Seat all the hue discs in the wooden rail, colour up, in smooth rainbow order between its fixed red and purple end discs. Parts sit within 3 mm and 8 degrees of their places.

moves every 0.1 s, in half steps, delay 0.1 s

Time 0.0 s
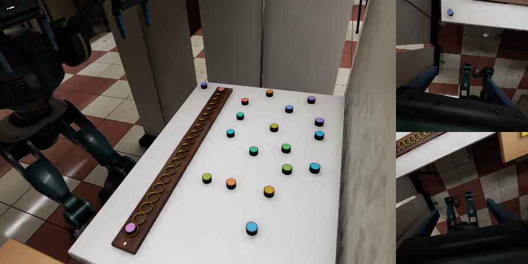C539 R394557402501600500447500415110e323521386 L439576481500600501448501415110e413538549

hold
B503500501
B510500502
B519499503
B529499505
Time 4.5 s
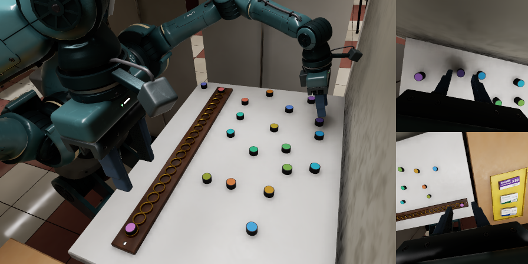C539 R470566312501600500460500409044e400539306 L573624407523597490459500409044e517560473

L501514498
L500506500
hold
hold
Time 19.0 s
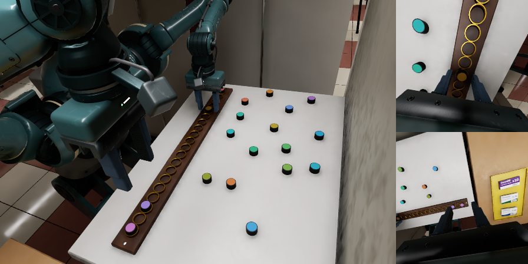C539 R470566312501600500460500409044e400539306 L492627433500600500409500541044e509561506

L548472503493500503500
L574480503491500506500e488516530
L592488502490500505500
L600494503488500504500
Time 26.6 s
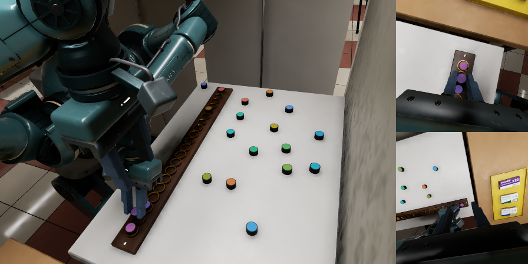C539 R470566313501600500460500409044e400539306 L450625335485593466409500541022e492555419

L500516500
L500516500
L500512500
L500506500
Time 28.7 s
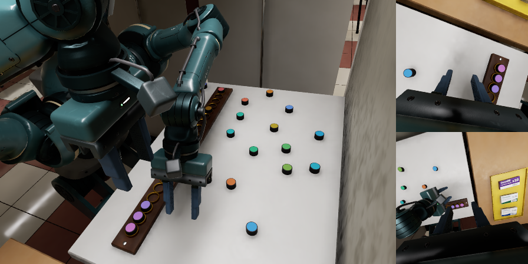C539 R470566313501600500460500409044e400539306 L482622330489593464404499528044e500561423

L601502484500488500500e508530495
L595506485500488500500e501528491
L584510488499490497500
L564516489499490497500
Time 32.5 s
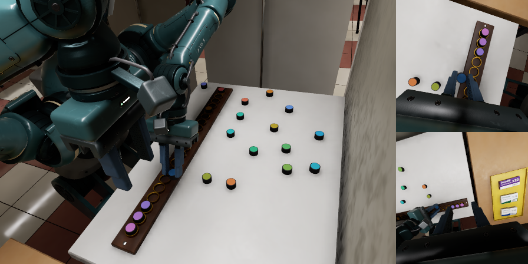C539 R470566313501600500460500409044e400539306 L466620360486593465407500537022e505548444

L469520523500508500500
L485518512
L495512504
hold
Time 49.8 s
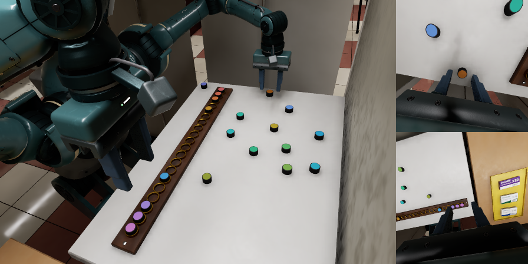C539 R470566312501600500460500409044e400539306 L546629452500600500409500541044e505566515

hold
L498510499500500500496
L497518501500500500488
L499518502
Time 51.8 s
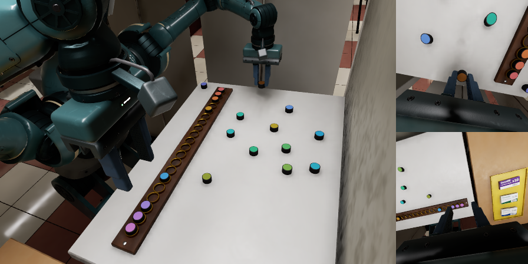C539 R470566312501600500460500409044e400539306 L532620449500600500409500541022e502563518

L394496472e490486505
L392502471e492480497
L395502471
L405504474
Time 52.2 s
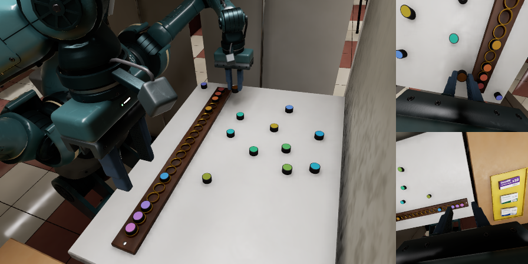C539 R470566312501600500460500409044e400539306 L510620443500600500409500541022e500560517

L417508477
L438516482
L460522488
L480520494
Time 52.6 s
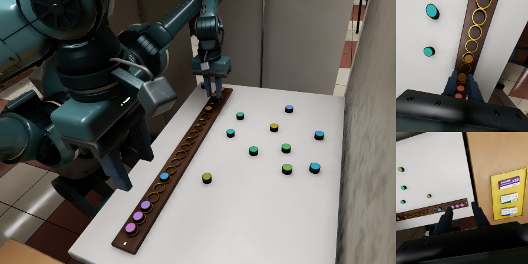C539 R470566312501600500460500409044e400539306 L496623440500600500409500541022e502557514

L494512498
L500506500
hold
hold
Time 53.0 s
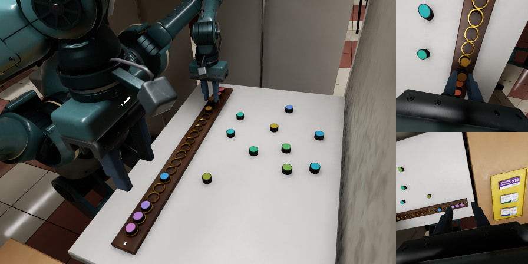C539 R470566313501600500460500409044e400539306 L495625439499600500409499541022e502558513

hold
L500506500
L500512500
L500516500e502498497
L500516500
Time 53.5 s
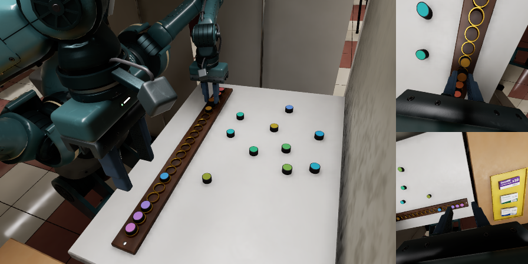C539 R470566313501600500460500409044e400539306 L495627439499600500409499541022e503558513

L500514500
L500512500
hold
hold
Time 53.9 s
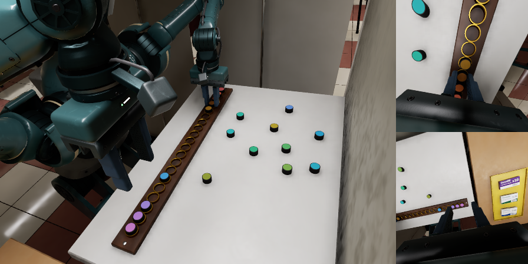C539 R470566312501600500460500409044e400539306 L495629439499600500409499541022e503558513

hold
L500500500501500498510
hold
hold
hold
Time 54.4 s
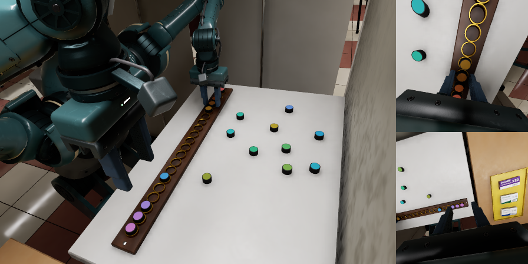C539 R470566312501600500460500409044e400539306 L495629439500600501409500541032e504558512

L501494498499500502512
L503482499
L517474496
L539474492
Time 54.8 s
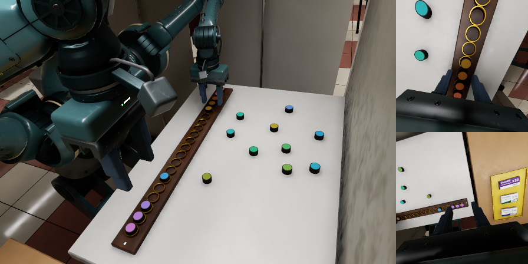C539 R470566313501600500460500409044e400539306 L497626439499600500409499541044e503558513

L564478486
L585486483e508494484
L596494481
L601498480
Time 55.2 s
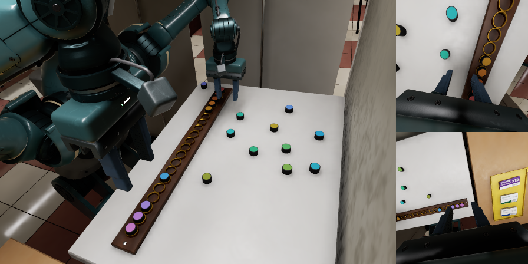C539 R470566312501600500460500409044e400539306 L514623436499600500409499541044e505557509

L598500480
L598500480e521502464
L598500480e523502457
L600502478e523504453
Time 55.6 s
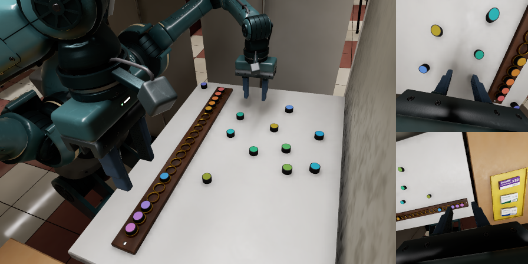C539 R470566313501600500460500409044e400539306 L535622431499600501409499541044e510558501

L594506480e523508453
L583510482e522512455
L564516486e517512463
L541526491
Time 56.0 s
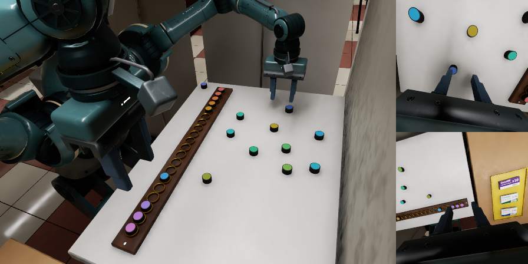C539 R470566312501600500460500409044e400539306 L553625427499600501409499541044e515560491

L522526495
L509518497498498499500
L503508499
hold
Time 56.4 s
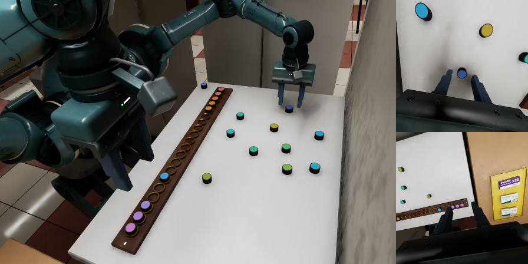C539 R470566312501600500460500409044e400539306 L556629427500600500408500540044e516563489

hold
hold
L500510500500500500496
L500520500500500500488
L500520500
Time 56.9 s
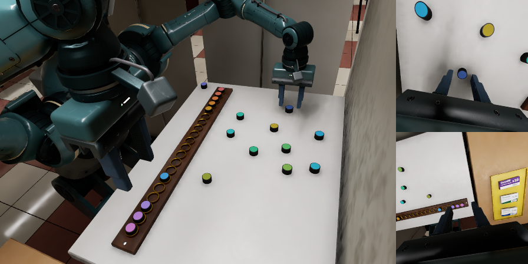C539 R470566312501600500460500409044e400539306 L556631427500600500408500540033e516563490

L500512500
L500506500
hold
L500500500
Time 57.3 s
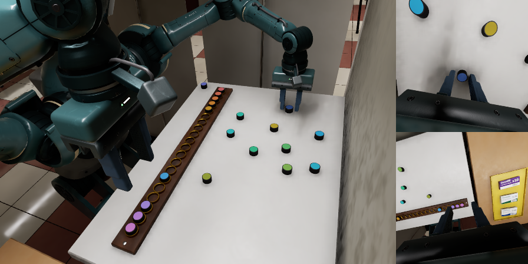C539 R470566313501600500460500409044e400539306 L556632427500600500408500540032e516564490

L500500500500500500482
hold
hold
hold
L500496500
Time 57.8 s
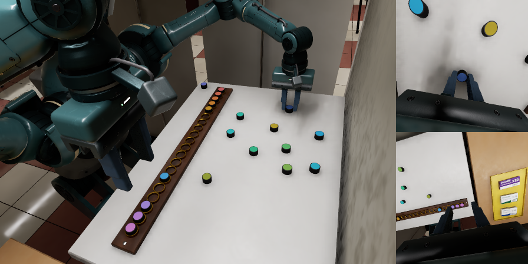C539 R470566312501600500460500409044e400539306 L556632427500600500408500540022e516564490

L500486500
L497472498500500500504
L487458491
L473450480e490470493
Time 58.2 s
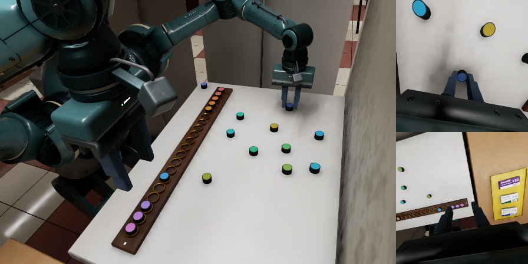C539 R470566313501600500460500409044e400539306 L555628427500600500408500540022e516562490

L448458462e490466486
L428472446e493472481
L418488440e496476473
L416496439
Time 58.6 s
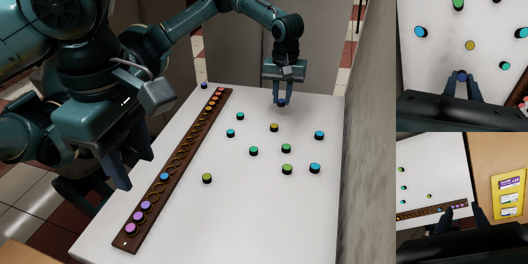C539 R470566313501600500460500409044e400539306 L543620417500600500408500540022e514556486

L414500438
L414500438
L414500438500502500500e495478449
L415500436e492476442
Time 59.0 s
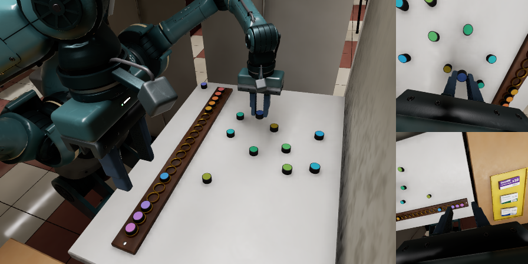C539 R470566313501600500460500409044e400539306 L524620404500600500408500540022e513552476

L415498436e490480439
L414500438e489484436
L414500438e484484433
L414500438e481486430
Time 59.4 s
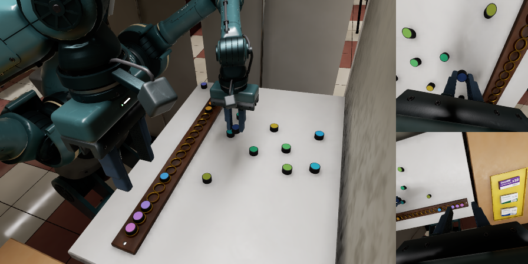C539 R470566313501600500460500409044e400539306 L506620391500600500409500541022e510548462

L414500438e477488428
L416500439e474490426
L416500439e468492424
L414500438e462496426
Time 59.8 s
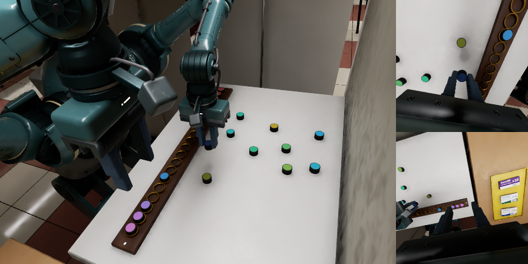C539 R470566313501600500460500409044e400539306 L487620377500600500409500540022e504545445

L414500438e458498425
L416500439e455500426
L424504444499500502500e457504434
L433508452e460508443
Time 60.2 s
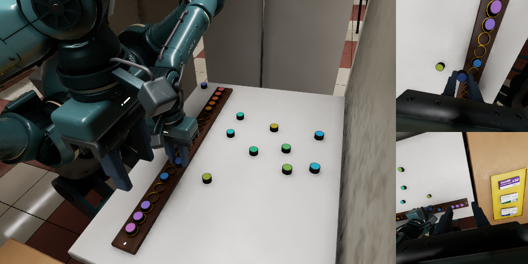C539 R470566313501600500460500409044e400539306 L469620364500600500409500540022e495545429

L452514464e470510457
L469520478
L485518490
L495512497
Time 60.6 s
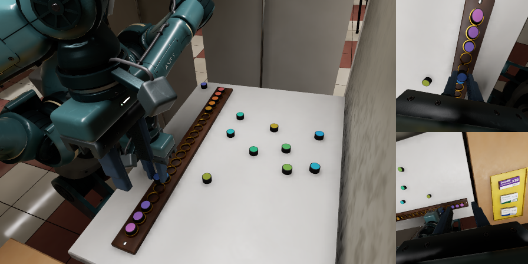C539 R470566312501600500460500409044e400539306 L460624357500600500409500540022e490547423

hold
hold
hold
L502506501
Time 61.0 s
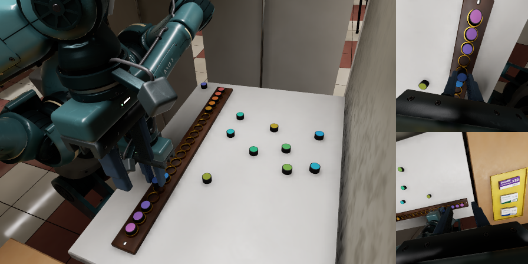C539 R470566312501600500460500409044e400539306 L459625357500600500409500540022e490548422

L502514501
L502518501
L500516500
L500514500
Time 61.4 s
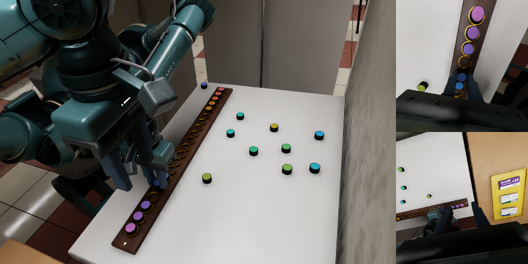C539 R470566312501600500460500409044e400539306 L460628357500600500409500541022e491549422

L500512500
hold
hold
hold
L500500500500500500510
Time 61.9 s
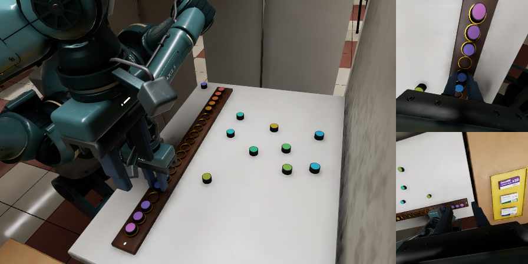C539 R470566312501600500460500409044e400539306 L460629357500600500409500541022e491550421

hold
hold
hold
L502494501500498500512
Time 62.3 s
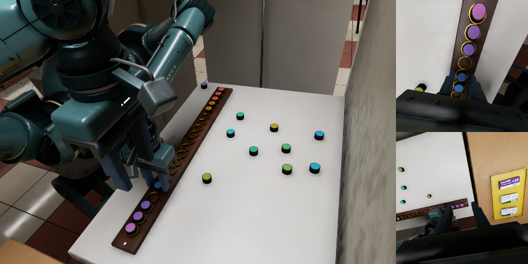C539 R470566312501600500460500409044e400539306 L460629357500600500409500541032e491550421

L503482499500494500500
L516470501498488499500
L537468502496482500500e507480526
L563474505494474498500e516482534
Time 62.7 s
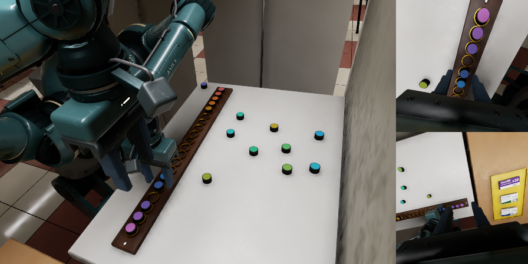C539 R470566312501600500460500409044e400539306 L464624357500600498405501533044e492547425

L587484506494468498500e526490538
L601492506494464498500e530496538
L604498505492464497500e529502536
L604500505492464497500e528504535
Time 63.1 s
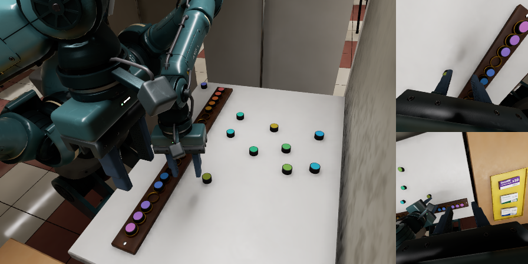C539 R470566313501600500460500409044e400539306 L484622359503600493400503507044e498546433

L603500507492464497500e525506531
L604500508492464497500e522508529
L604500508492462497500e521510523
L604500505492464497500e519512519
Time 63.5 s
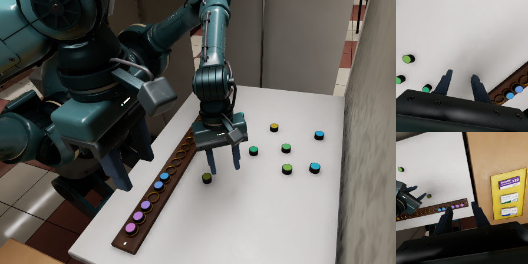C539 R470566312501600500460500409044e400539306 L506622360507599489402504480044e503548439

L604500505492464497500e516514513
L604500508492464497500e515518510
L603500507491464499500e516520505
L603500507492464497500e514524500
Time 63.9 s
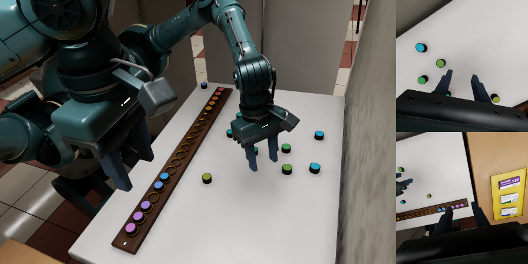C539 R470566312501600500460500409044e400539306 L529622361511598485411503454044e506552441

L606500506492462497500e512528493
L598504506494464498500e508530488
L587510506492464497500
L566518505492468497500
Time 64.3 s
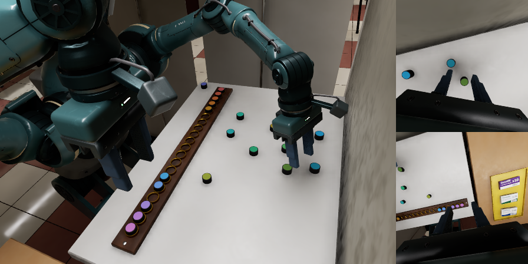C539 R470566312501600500460500409044e400539306 L550623363517597484427501431044e509558439

L542526501494474498500
L522524500497482498500
L509516501e508516503
L502508501
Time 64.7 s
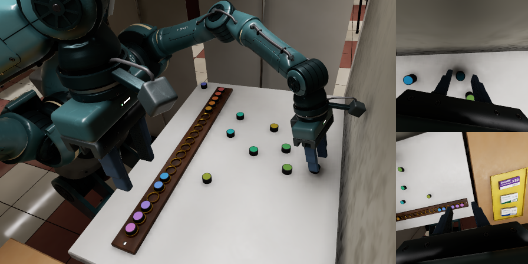C539 R470566312501600500460500409044e400539306 L556627363520597484437500422044e510563438

hold
hold
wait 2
L500510500500500500496
L499520502500500500488
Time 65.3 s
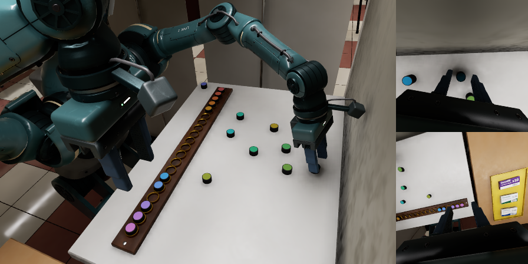C539 R470566312501600500460500409044e400539306 L556628363520597483437500422043e511564438

L501522503
L502514501
hold
hold
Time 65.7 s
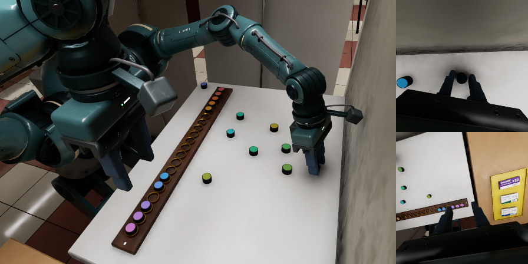C539 R470566312501600500460500409044e400539306 L556632363520597484437500422032e511565438

L500500500500500500483
hold
hold
hold
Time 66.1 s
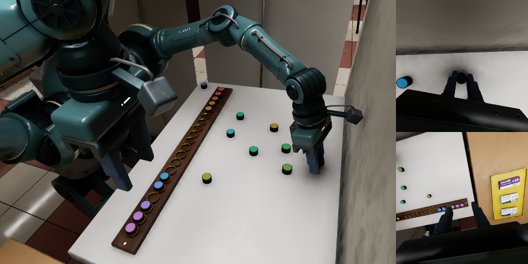C539 R470566312501600500460500409044e400539306 L556632363520597484437500422022e511565438

L498498499
L498488499500502500500
L497474501500508500500
L489458502500516500500
L472450503500524500500
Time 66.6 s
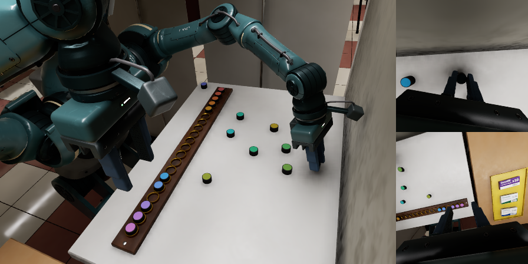C539 R470566312501600500460500409044e400539306 L555627363519597482433500426022e511563440

L444456506500530500500e498456537
L419468512500534500500e497452546
L406484513500536500500e497458546
L403494514502538501500e497468541
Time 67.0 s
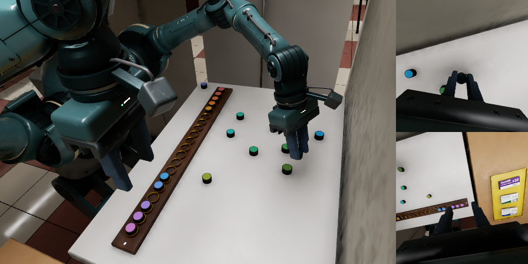C539 R470566313501600500460500409044e400540306 L540620366515596478417500445022e511554449

L401500513502538501500e497476534
L400500514499536502500e497480531
L402500515500536500500e495482526
L403500514500536500500e495486518
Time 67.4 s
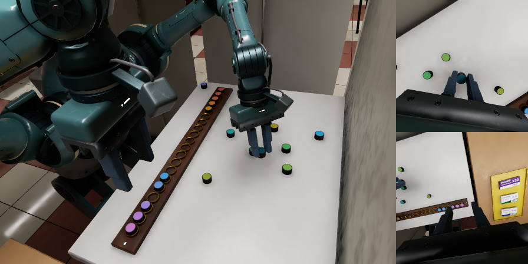C539 R470566312501600500460500409044e400540306 L518619369508596475405500470022e510549455

L403502514502536501504e496488514
L400502514501538503500e495488508
L400500514500538500500
L402500515500536500500
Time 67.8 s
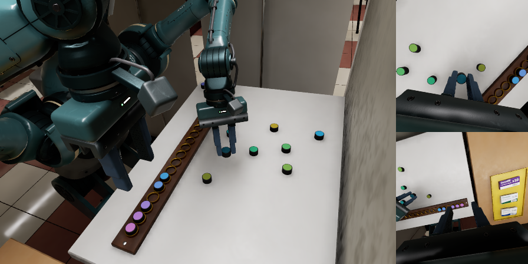C539 R470566313501600500460500409044e400539306 L497620372501596474400500497022e508546458

L403500514502536501500
L406500513502536501500e493492488
L410504514500538500500e493494486
L423508512500536500500e495500485
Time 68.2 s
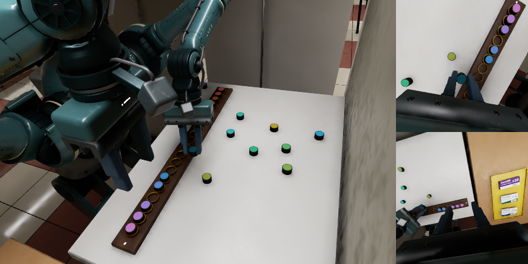C539 R470566312501600500460500409044e400539306 L477620375494597475403501524022e507544455

L444516509501530503500e501508484
L463520505501522503500e504510483
L482518503500512500500e505510489
L494512501e503506495
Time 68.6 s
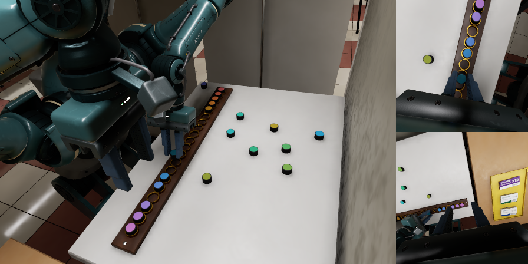C539 R470566313501600500460500409044e400539306 L468623376490597476408500540022e507546452

L500506500e500502500
hold
hold
hold
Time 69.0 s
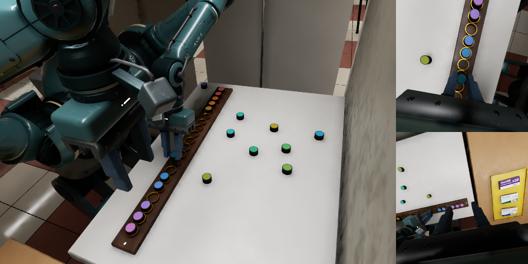C539 R470566312501600500460500409044e400540306 L468624377490597476409500540022e507546452

L501506498
L502512501
L502516501
L500516500
L498516499
